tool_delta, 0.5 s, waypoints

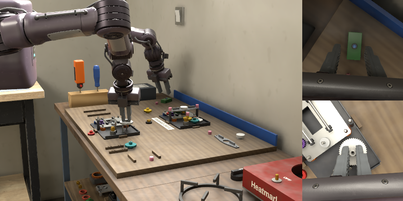R -94 414 1433, 4 94 34, 99 1 -13, 11. L 61 412 1886, 26 91 32, 78 -1 -62, 40. Base. Camera 487, 0 24 97, 100 1 0

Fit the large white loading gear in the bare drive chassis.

R500500500500500500490 L510501505501501499500 B500500500
